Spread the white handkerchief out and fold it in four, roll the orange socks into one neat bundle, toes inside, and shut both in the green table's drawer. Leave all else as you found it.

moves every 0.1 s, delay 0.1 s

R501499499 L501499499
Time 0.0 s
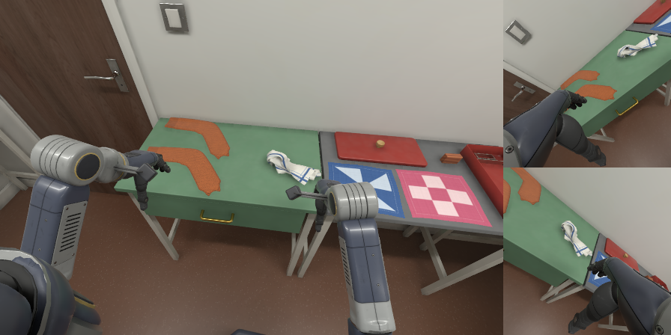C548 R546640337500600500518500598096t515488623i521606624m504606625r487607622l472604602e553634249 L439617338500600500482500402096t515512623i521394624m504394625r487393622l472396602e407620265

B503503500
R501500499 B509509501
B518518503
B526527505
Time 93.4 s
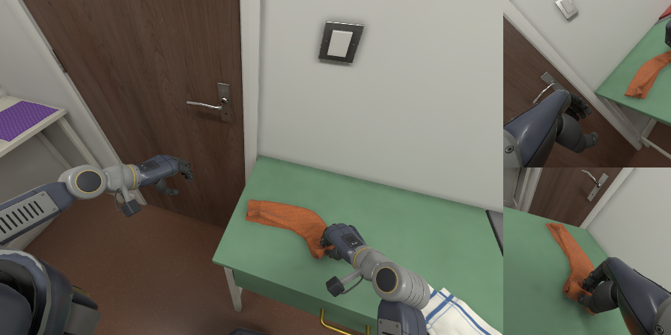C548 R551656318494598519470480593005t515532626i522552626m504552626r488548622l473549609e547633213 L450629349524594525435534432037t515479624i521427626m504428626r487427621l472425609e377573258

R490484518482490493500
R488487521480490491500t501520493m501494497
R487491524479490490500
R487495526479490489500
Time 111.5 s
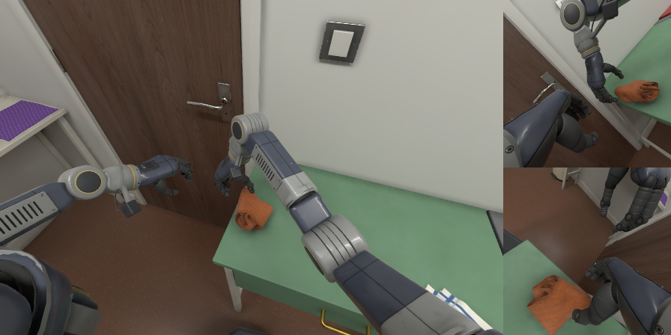C548 R490642353530595495407531519069t515505624i521588626m504588625r488589622l473589609e538603293 L451629349524594525435534432037t515479624i521427626m504428626r487427621l472425609e378573257

R536491491508515525500
R535498491509516526500
R530504492510516526500
R524511493511514524500
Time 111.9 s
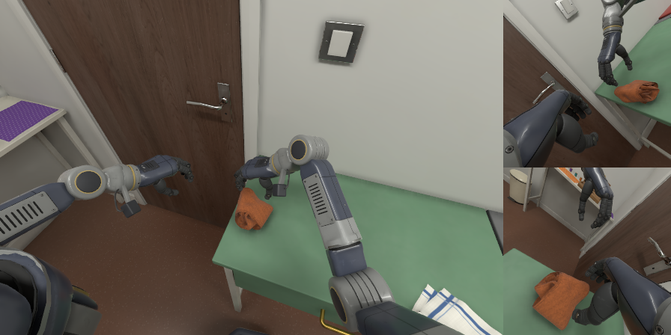C548 R502639351491599505409490541069t515505624i521588626m504588625r488589622l473589609e551622277 L450629349524594525435534432037t515479624i521427626m504428626r487427621l472425609e377573257

R519515493512513521500
R514518495509510516500
R509518497506506511500
R505515498503503505500
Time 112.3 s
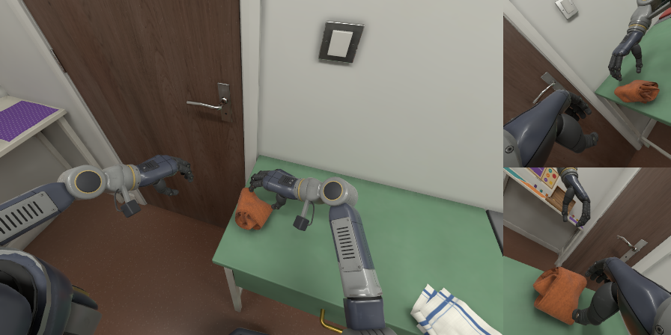C548 R509645350466591523425459552069t515505624i521588626m504588625r488589622l473590609e554633255 L450629349524594525435534432037t515479624i521427626m504428626r487427621l472425609e377573258

R502511498
R501505499
hold
hold
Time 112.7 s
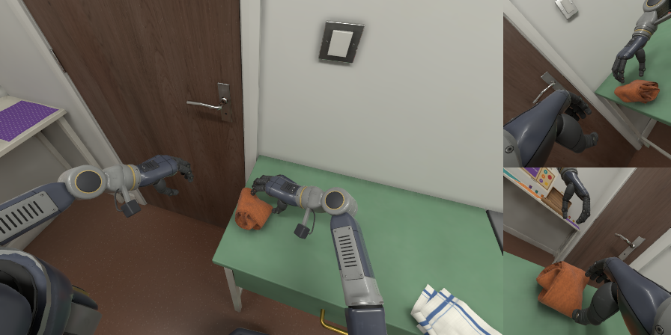C548 R510649349464590525427456552069t515505624i521588626m504588625r488589622l473590609e554634251 L450629349524594525435534432037t515479624i521427626m504428626r487427621l472425609e377573257

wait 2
R499502496t500506500i500496500m500495500r500496500l500496500 Lt500498500i500502500m500501500r500504500l500504500
R498504493500498501500l500496500 L502499498t500492499i500505499m500502499
R497508489500496501500t500506500m500495500l500497500 Lt500498500i500502500m500501500
R497511488500496500500t500505500i500496500m500495500r500495500l499502499 Lt500492499i500505499m500503499
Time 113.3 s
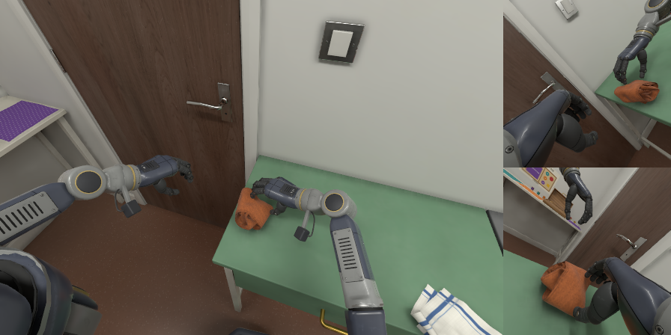C548 R509651347463590525426456551060t515509624i521585626m504584625r488585622l474583611e554634250 L451629349524594525435534432030t515475624i521430625m504429625r487430621l472428609e377573257

R497513489500497500500t500504500i500496500m500495500l499503498 Lt500501500i500501500m500503500
R498513492500498500500t500504500i500496500m500495500r500495500l499506498 Lt500496500i500503500m500501500
R498509496t500504500i500496500m500495500r500495500l499508498 Lt500503501i500499501m500501501
R499505499500499500500t500504500i500495500m500495500r500495500 Li500499500
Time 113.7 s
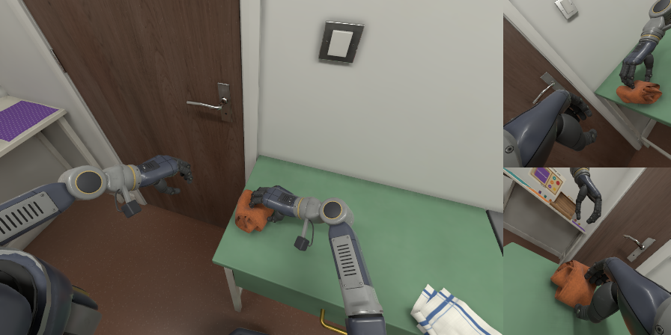C548 R507656344463590523424456548051t515514624i521581626m504578625r488580622l474583611e554635247 L451629349524594525435534432026t515472624i521433625m504431625r487431621l472429609e377573258

R499503499t500504500i500495500m500495500r500495500 Li500499500m500501500
R499501500t500504500i500495500m500495500r500494500 Lt500501500
R498500500t500504500i500494500m500495500r500494499
R498499500t500504500i500494500m500495500r500494499
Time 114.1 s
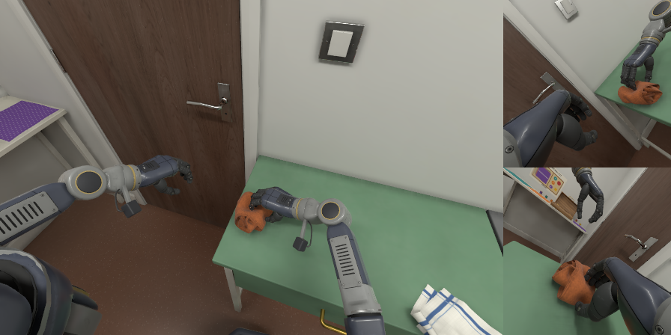C548 R507657344462590523424456547042t515518624i521576626m504573625r488575622l472590609e554635247 L451629349524594525435534432028t515475625i521432625m504432625r487431621l472429609e377573258

R499499500t500504500i500493500m500495500r500494500
R499499501t500504500i500493500m500495500
R498500501t500504500i500493499m500495500r500496500
Rt500504500i500492499m500495500r500495500
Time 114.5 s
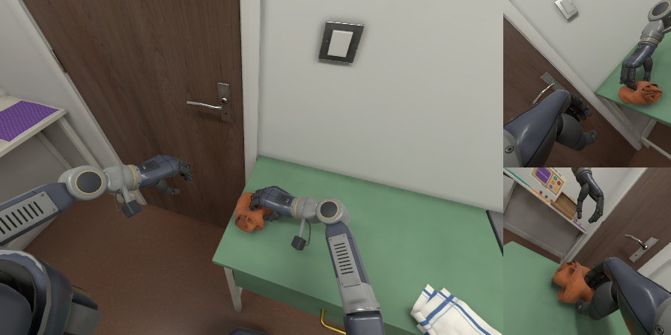C548 R506657345462590523424456547032t515521625i521569626m504566625r488567622l472590609e554634248 L451629349524594525435534432028t515475625i521432625m504432625r487431621l472429609e377573258

R499500500t500505500i500492499m500495500r500495500
R499499500t500505500m500495500r500495500
R498500500t500506500i500494500m500494500r500495500
R498500500t500506500i500494500m500494500r500495500
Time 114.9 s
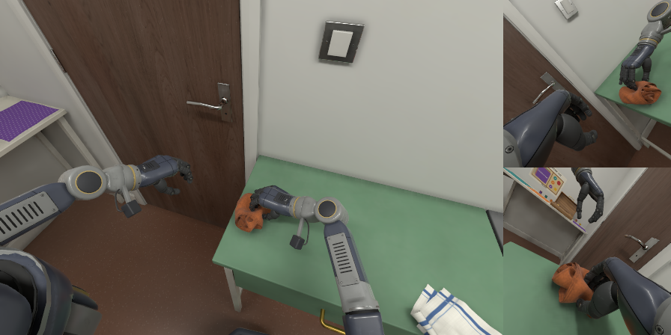C548 R505657345462590523424456547024t515523625i521564626m504561626r488561622l472590609e554634248 L451629349524594525435534432028t515475625i521432625m504432625r487431621l472429609e377573258

R499500500t500507499i500493499m500494499r500495500
R499500500t500503499i500492499m500493499r500495500
R499500500i500491499m500493499r500495500
R499500500r500495500
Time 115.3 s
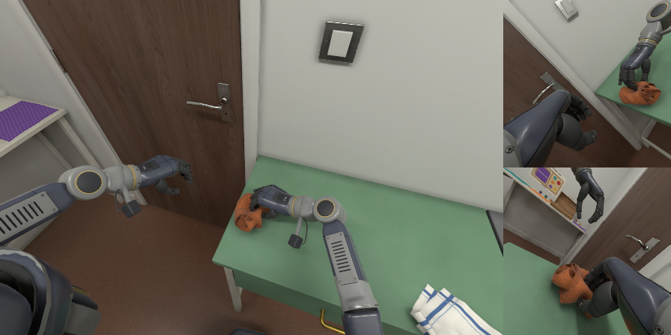C548 R504657346462590523424456547020t515523625i521560626m504556626r488555622l472590609e554634249 L451629349524594525435534432028t515475625i521432625m504432625r487431621l472429609e377573258

R499499500i500491499m500493499r500494500
R499497500t500504499i500497499m500493499r500494500
R497491501t500507499i500494498m500497499
R495486503t501515497i499491497m500496497
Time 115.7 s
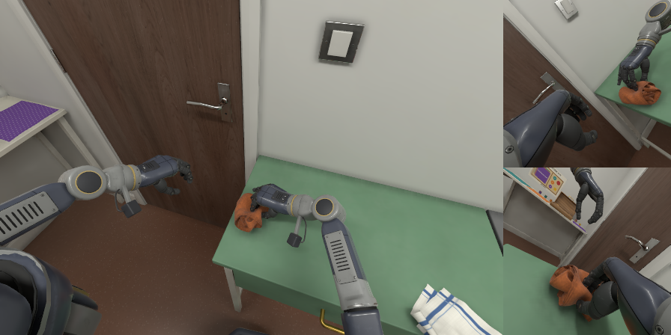C548 R503656346463590523424456547017t515521625i521556627m504551627r488549622l472590609e554634250 L451629349524594525435534432028t515475625i521432625m504432625r487431621l472429609e377573258

R494481504t502521495i499489496m501496497
R494476504500500499500t502520495i499489496m501495497
R494472503499500498500t502518495
R496469501498500497500
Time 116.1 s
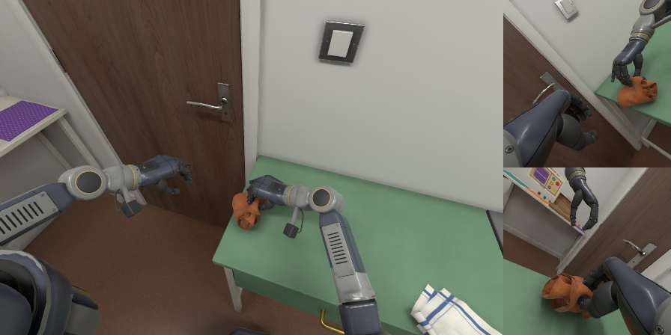C548 R500647348464590522423457547008t514528624i521552625m504550625r488547622l472590609e553633253 L451629349524594525435534432028t515475625i521432625m504432625r487431621l472429609e377573257

R499466500497500495500t503518495i499490496m500494497
R502464498496500494500
R508469492497500494500 L502500499
R516476484497499495500 L504501498501499500500
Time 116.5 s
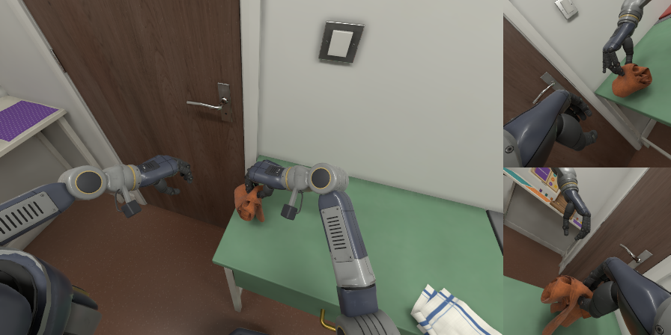C548 R500633347471594518420466549008t514528624i520552625m504550625r488547622l472590609e553630261 L451629349524594525435534432028t515475625i521432625m504432625r487431621l472429609e377573257

R526484475i500489496 L510502494502498499500e499489505
R532491470499499499500 L516504491503496498500e499479512
R529495473499498499500 L518504491503496498500e499477516
R523497479 L519503490502498498500e501508503
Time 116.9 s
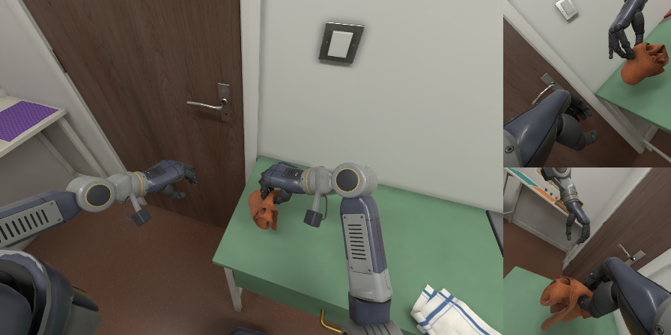C548 R512627337474595515418470549008t514528624i522551626m504550625r488547622l472590609e555631259 L455631347524593528438537431028t515475625i521432625m504432625r487431621l472429609e377568260

R520498482t502519495 L517504491502498498500e504543484
R519497481 L515504492502497498500e509556477
R526496475500498499500 L520505489503496498500e518562475
R535496468499498499500m501493498 L526507486504495498500e529569470
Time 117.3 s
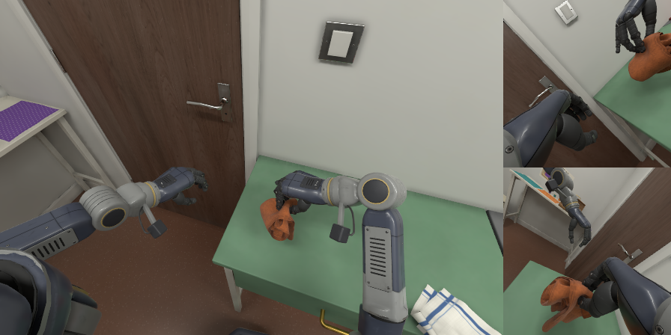C548 R521626329475596515417471548008t514528625i522551626m504550625r488547622l472590609e556633253 L463633343526591532442542430028t515475625i521432625m504432625r487431621l472429609e379581256

R539495465499498499500i498489496 L529507486504495497500e535564470
R538495465499498499500 L528506487504495497500e533547476
R537495465499498499500t503520494 L522505489504496498500e522527486
R536495467499498499500i499488495m500492496 L516503492503497499500e510511495
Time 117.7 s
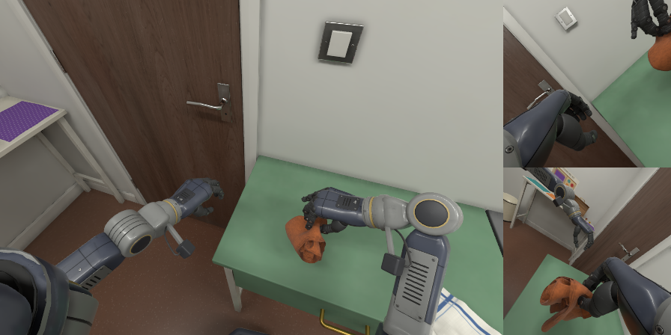C548 R537624314475596514416472546007t514528625i520550626m505550626r488547622l472590609e557635247 L475636338528587540450548428028t515475625i521432625m504432625r487431621l472429609e392607244

R528497474499498499500t503521494e509500494 L508502496e502503501
R519497482e517500492 Le499499502
R516498486499499499500e521499490 L501500499
R515498486e521498489
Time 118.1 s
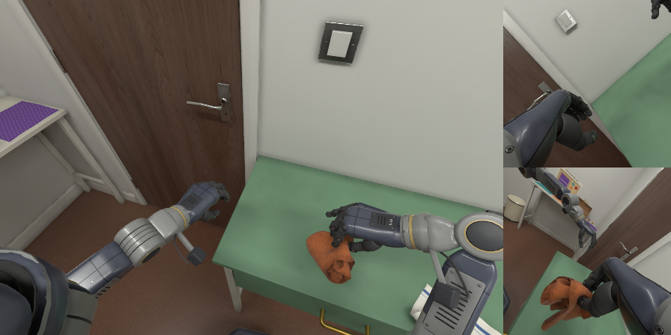C548 R548622304476596513415473544007t514528625i520550626m504549626r488547622l472590609e561635243 L478637337527587542452550428028t515475625i521432625m504432625r487431621l472429609e395610242

R514498486499499500500e520498488
R514498486e518498488
R510499490e512498491
R504499495
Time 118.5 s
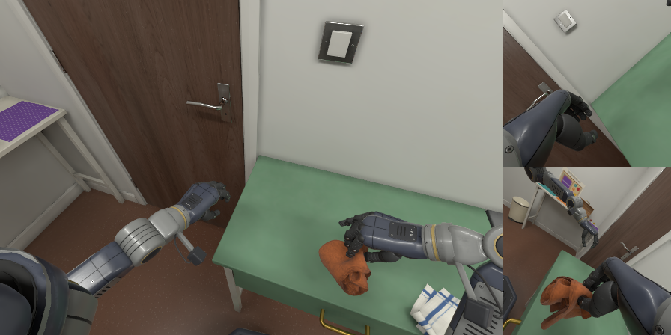C548 R554622298476596512414474544007t514527625i520550625m504549626r488547622l472590609e569634238 L478636337527587542452550428028t515475625i521432625m504432625r487431621l472429609e395610243

R501499499
hold
hold
hold
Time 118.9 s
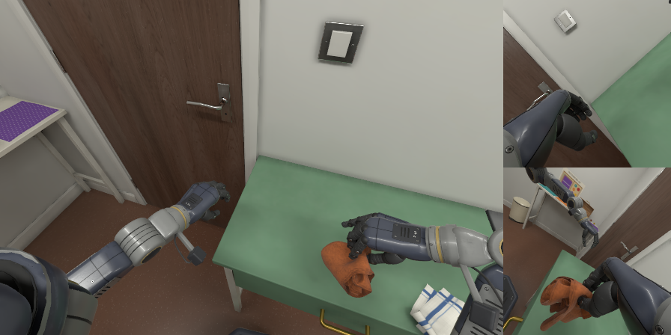C548 R555622298476596512414474543007t514527625i520550625m504549626r488547622l472590609e570634237 L478636337527587542452550428028t515475625i521432625m504432625r487431621l472429609e395610243

hold
R500500498
hold
R500500499
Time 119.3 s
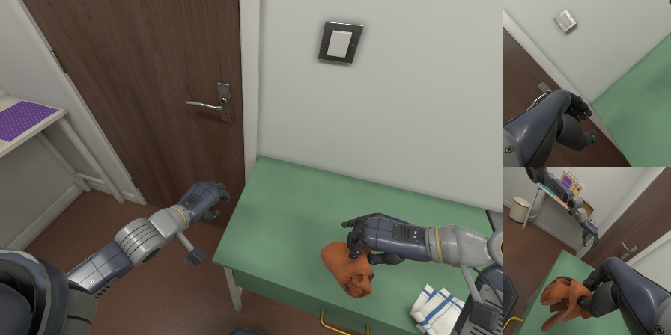C548 R555622298476596512414474544007t514527625i520550625m504549626r488547622l472590609e570634237 L478636337527587542452550428028t515475625i521432625m504432625r487431621l472429609e395610243

hold
hold
hold
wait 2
B499499500
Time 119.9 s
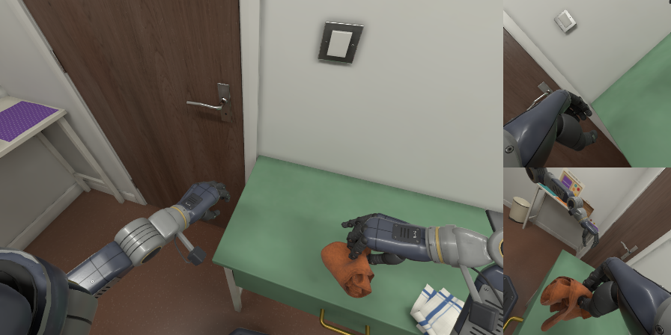C548 R555622298476596512414474544007t514527625i520550625m504549626r488547622l472590609e570634237 L478636337527587542452550428028t515475625i521432625m504432625r487431621l472429609e395610243

B494495498
B485487494
B476479490
B468472488
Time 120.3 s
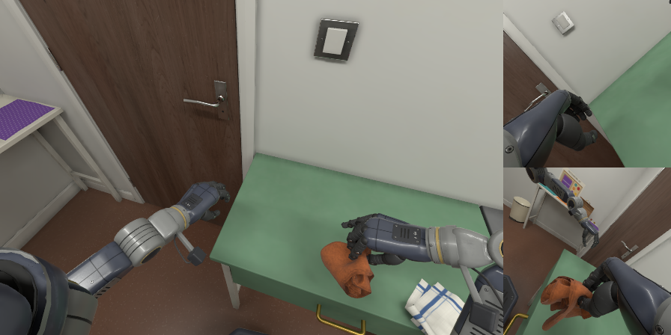C549 R555622297477597511414474544007t514527625i520550625m504549626r488547622l472590609e571634235 L478637336528587541452550428028t515475625i521432625m504432625r487431621l472429609e396610241

B461466485
B456462483
L500500499 B453460482
B452459482
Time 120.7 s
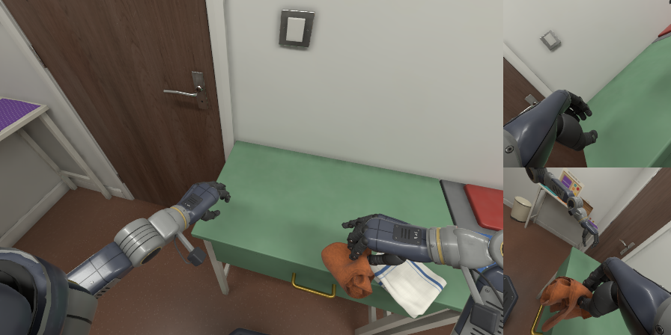C548 R555622298476596512414474544007t514527625i520550625m504549626r488547622l472590609e568634240 L478636337527587542452550428028t515475625i521432625m504432625r487431621l472429609e393610244

B453460482
B456462483
B461466485
B467472487
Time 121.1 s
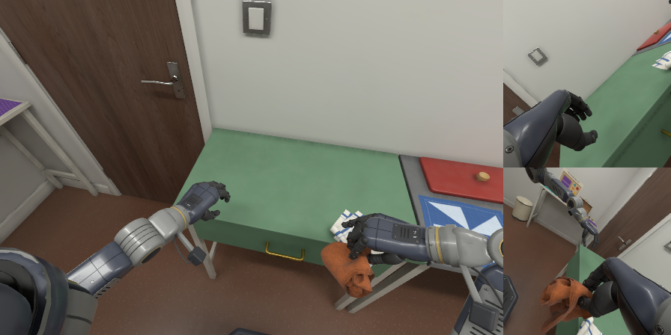C548 R555622298476596512414473543007t514527625i520550625m504549626r488547622l472590609e568634240 L478636337527587542452550428028t515475625i521432625m504432625r487431621l472429609e393610245

B474478490
B483485494
B492493497
hold
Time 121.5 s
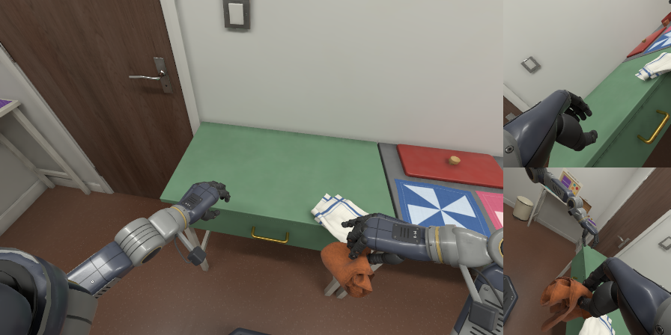C548 R554622299476596512414473543007t513527625i520550625m504549626r488547622l472590609e569634239 L478636338527587542452550428028t515475625i521432625m504432625r487431621l472429609e394610244

hold
hold
hold
hold
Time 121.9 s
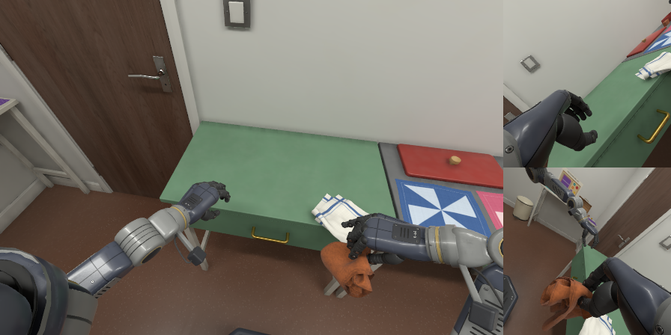C548 R555622298476597511414474544007t513527625i520550625m504549626r488547622l472590609e570634236 L478637337527587542452550428028t515475625i521432625m504432625r487431621l472429609e395610242

hold
hold
L501501499
L506504497500498500500e504505501
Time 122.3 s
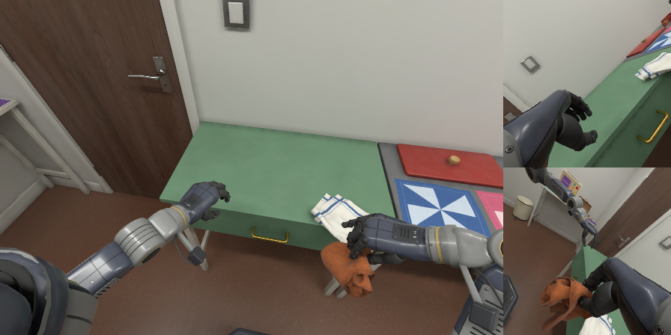C548 R555622298476596512414474544007t513527625i520550625m504549626r488547622l472590609e570634237 L478637337527587542452550428028t515475625i521432625m504432625r487431621l472429609e395610243

L513507493500495500500e508509502
L522511490500493500500e513514504
L528514488501491500500e520519505
L531516487501490500500e523521508
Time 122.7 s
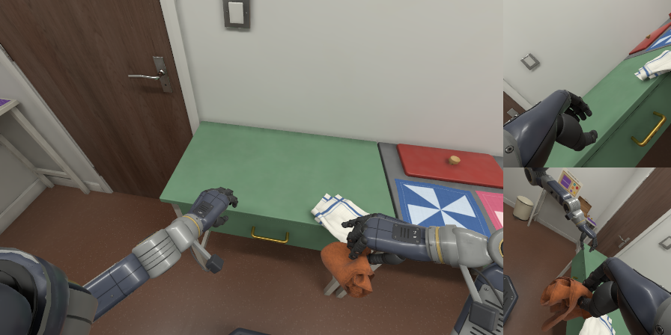C548 R555622298476596512414474543007t513527625i520550625m504549626r488547622l472590609e570634237 L485641334524587544458550424028t515475625i521432625m504432625r487431621l472429609e399614243

L532517487501489500500e520519522
L534519486501489500500e517515539
L535523487501490499500e523516540
L535528487501491499500e532518528
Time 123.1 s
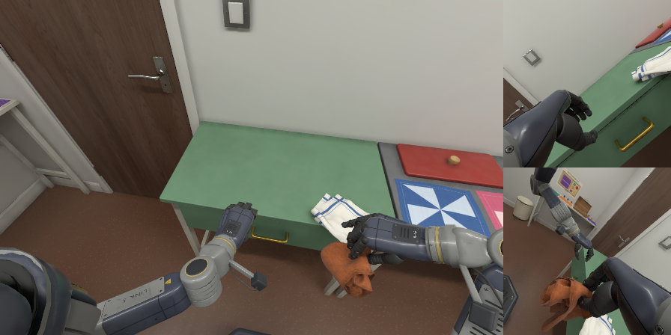C548 R555622298476596512414474544007t513527625i520550625m504549626r488547622l472590609e570634237 L500649329517586548471551419028t515475625i521432625m504432625r487431621l472429609e407622253

L531533488e531515520
L526534490500498500500e524510517
L517528493e517506514
L510519496e511503511
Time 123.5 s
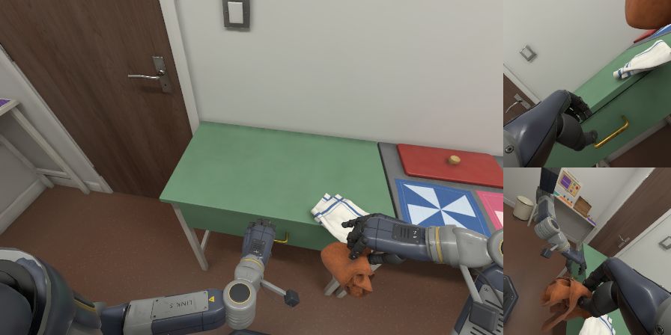C548 R555622298476596512414474544007t513527625i520550625m504549626r488547622l472590609e570634237 L512663324514586550477552418028t515475625i521432625m504432625r487431621l472429609e419628264

L505510498e506501506
L502503499500500500500e503500502
hold
L499499499
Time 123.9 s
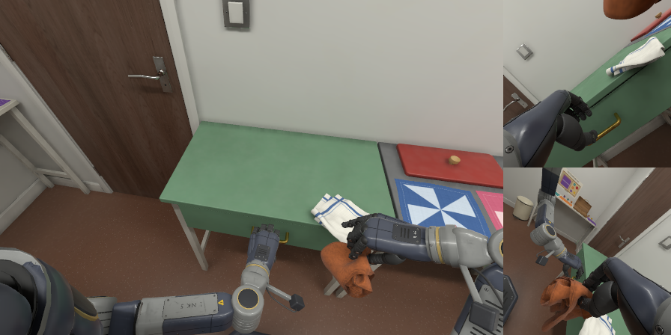C548 R555622298476596512414474544007t513527625i520550625m504549626r488547622l472590609e570634236 L514667324514586550477552418028t515475625i521432625m504432625r487431621l472429609e423629267

hold
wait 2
L500504502
L501509505e503500504
L502516508e505500507
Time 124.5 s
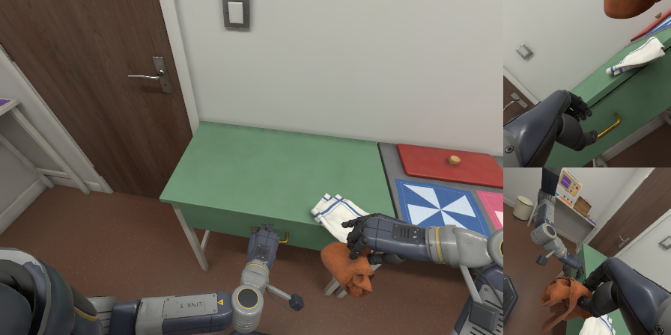C548 R555622298476596512414474544007t513527625i520550625m504549626r488547622l472590609e570634236 L514667324514586550477552418028t515475625i521432625m504432625r487431621l472429609e423629267

L502522511
L502525512
L502525512
L502522510
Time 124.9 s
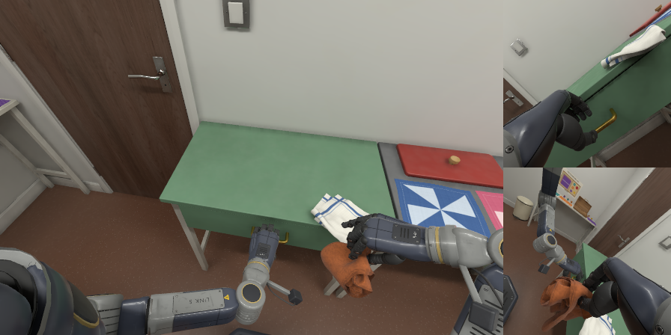C548 R555622298476596512414474544007t513527625i520550625m504549626r488547622l472590609e570634236 L515677329514586550477551417028t515475625i521432625m504432625r487431621l472429609e426630267

L502519508
L501516506
L500514504
L500510503
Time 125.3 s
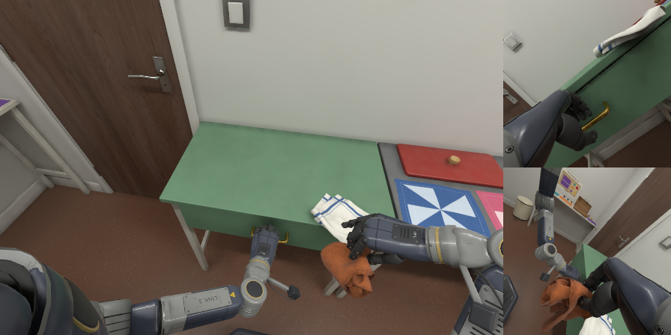C548 R555622298476596512414474544007t513527625i520550625m504549626r488547622l472590609e570634236 L516686333514586550477551418028t515475625i521432625m504432625r487431621l472429609e430632265

L500506502
hold
L500500499
hold
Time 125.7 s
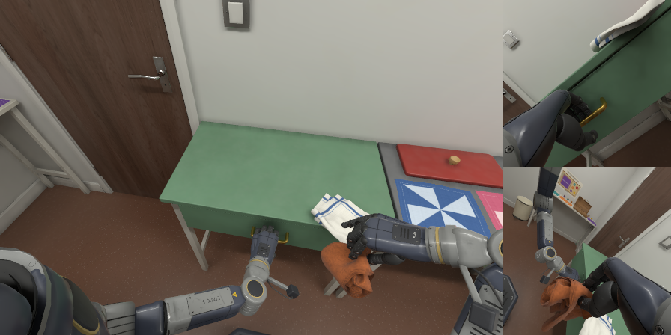C548 R555622298476596512414474544007t513527625i520550625m504549626r488547622l472590609e570634236 L516690334514586550477552418028t515475625i521432625m504432625r487431621l472429609e432633264

hold
hold
hold
L499499500
L499499501
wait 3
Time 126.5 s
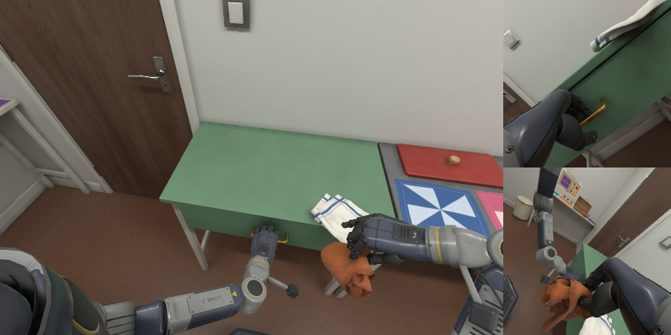C548 R555622298476596512414474544007t513527625i520550625m504549626r488547622l472590609e570634236 L516690335514586550477552418028t515475625i521432625m504432625r487431621l472429609e432633264

Lt500494500i500505500m500505500r500505500l500505500
L499500500
Li500505500m500505500r500505500l500505500
L500501500t500495500i500505500m500505500r500505500l501506500
L500502500t500495500i500501500m500505500r500505500l501506500
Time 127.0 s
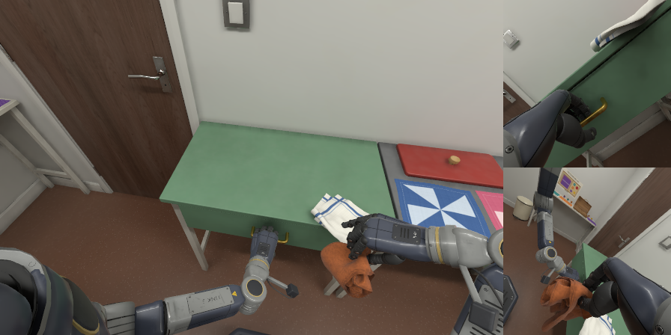C548 R555622298476596512414474544007t513527625i520550625m504549626r488547622l472590609e570634236 L516690335514586550477552418017t515469625i521436626m504437625r487436621l472434609e432633264

Lm500505500r500505500l500506500
Lt500495500m500505500r500505500l500506500
Lt500495500m500505500r500501500l500501500
L499500497t500495500m500500499r500499500
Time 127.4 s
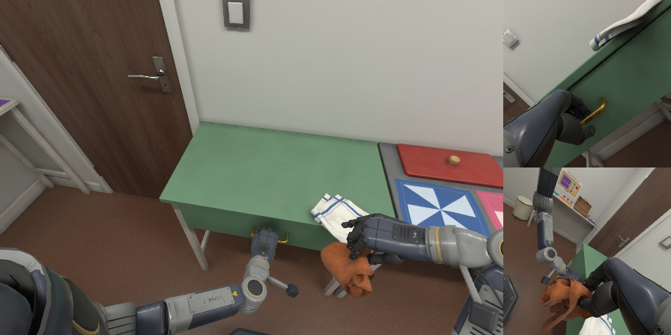C548 R555622298476596512414474544007t513527625i520550625m504549626r488547622l472590609e570634236 L516690335514586550477552418009t515464625i521437626m504442626r487441622l472440610e433633264

L498500492t500495500
L497499484t500497499i500503500m500503499r500502499l500502499
L496499476t501486494i499510497m500509497
L493499465t503474486i499518493m501513495r501506498
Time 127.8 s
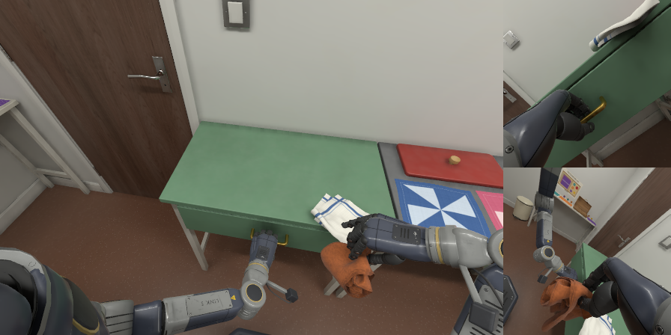C548 R554622298476596512414474544007t513527625i520550625m504549626r488547622l472590609e570634236 L515690331514586550476552418005t515458624i521436626m504441626r487438622l472438610e431632265

L491500456t505467480i499522491m501514493r501507497l501503499
L491499451t504470482l501503499e494493520
L491498450t504472483e502493529
L491497452i498518493m500509496e514492537
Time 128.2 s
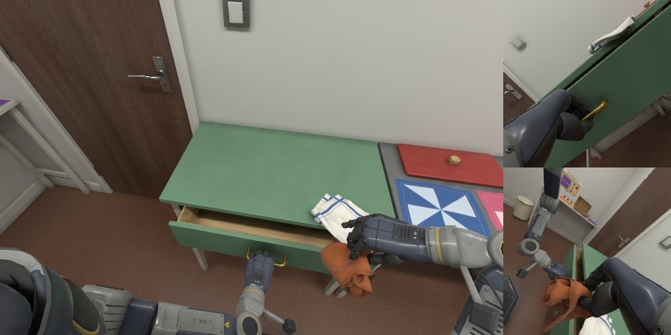C548 R555622298476596512414474544007t513527625i520550625m504549626r488547622l472590609e570634236 L512691313514586550476552418000t517452621i522441624m504447624r488443621l473439609e427629271

L492497455r500503499e527491540
L492496457e539492535
L491496455500499500500e542496523
L491496457e535501507
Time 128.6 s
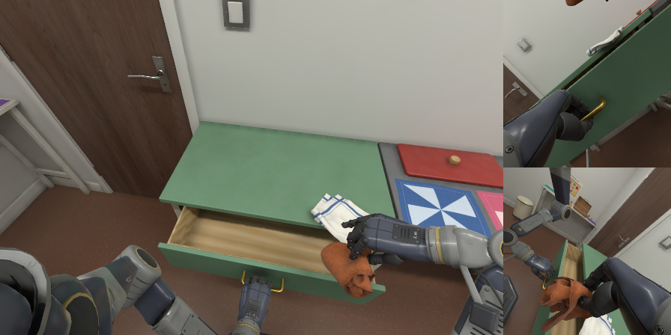C548 R554622298476596512414474544007t513527625i520550625m504549626r488547622l472590609e570634236 L509691295514586550476552418000t517452621i521441625m504448624r487443621l473439609e437626287

L492496463e522504496
L494496474e512504493
L496496483
L497496490
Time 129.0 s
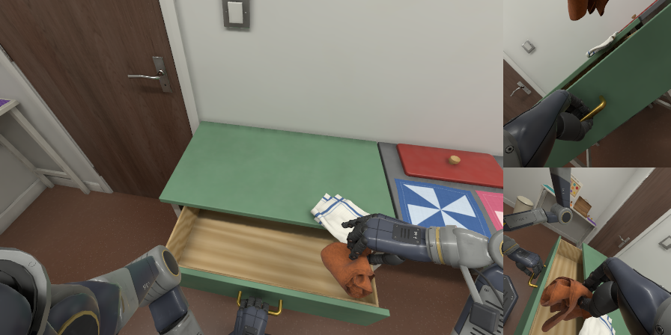C548 R554622298476596512414474543007t513527625i520550625m504549626r488547622l472590609e570634236 L506691283514586550476551418000t517452621i521441624m504448624r487443621l473439609e448627288

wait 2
Lt502473484l500504499
hold
R495500500
R488501503500499500500
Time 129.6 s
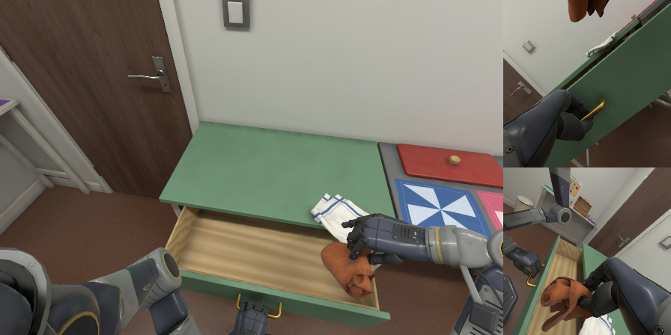C548 R554622298476596512414474544007t513527625i520550625m504549626r488547622l472590609e570634236 L506691281513586549476551418000t516452621i521441624m504448624r487443621l472439609e448627287

R478503507500498501500
R467506511501498501500
R458507514501497501500
R454507516501496502500
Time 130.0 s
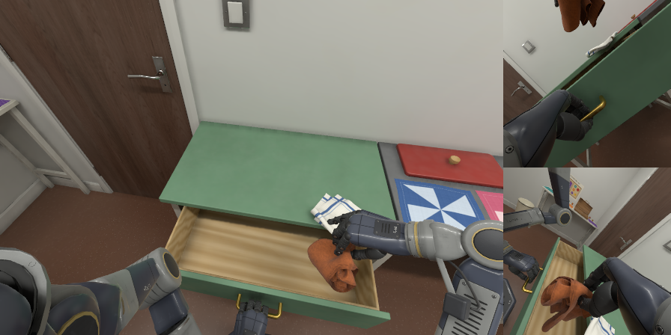C548 R545624301475596511413473541007t513527625i520550625m504549626r488547622l472590609e567635236 L506691281513586549476551418000t516452621i521441624m504448624r487443621l472439609e448627287

R453508516501496502500
R453509516501497502500
R452509517502497502500
R452508517502497502500
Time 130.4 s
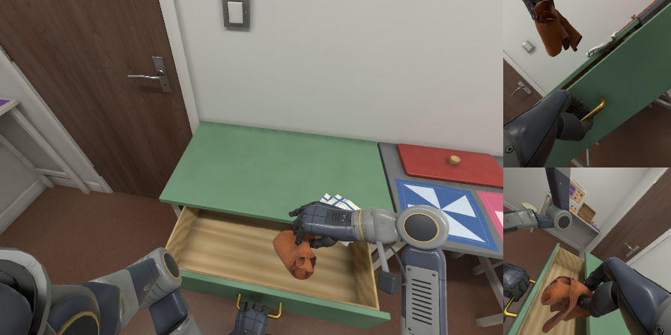C548 R528627308472596510412471536007t514527625i520550625m504549626r488547622l472590609e566635238 L506691281513586549476551418000t516452621i521441624m504448624r487443621l472439609e448627287

R453508517501497502500 Lt502473484m501507497l501505499
R453508517501497502500
R453508517502496502500e508493528
R453508517502496502500e506491531
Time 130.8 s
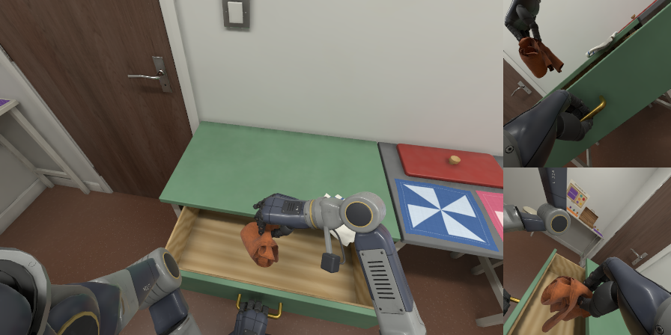C548 R505632316469595509410468531007t514528625i520550626m504549626r488547622l472590609e569633247 L506691281513586549476551418000t516452621i521441624m504448625r487443621l472439609e448627287

R453508518501497502500e500490532
R453508518501497503500e495489533
R453509517502497503500e491488532
R454510517502497502500
